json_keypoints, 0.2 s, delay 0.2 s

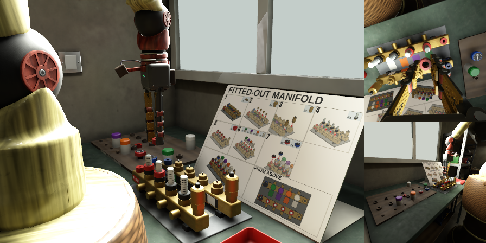R 298 257 1015, 0 1 -100, 1 100 1, 24. Base. Camera 104 -442 1215, 34 91 -22, 93 -36 -3
{"arm": {"points": [298.7, 255.2, 1135.1, 298.1, 234.8, 1014.8, 298.7, 279.2, 1015.5]}, "base": [0.0, 0.0, 0.000]}

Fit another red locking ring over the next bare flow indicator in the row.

{"arm": {"points": [296.9, 166.5, 1125.8, 296.5, 145.7, 1005.8, 297.0, 187.0, 1005.8]}, "base": [0.0, -0.1, 0.000]}
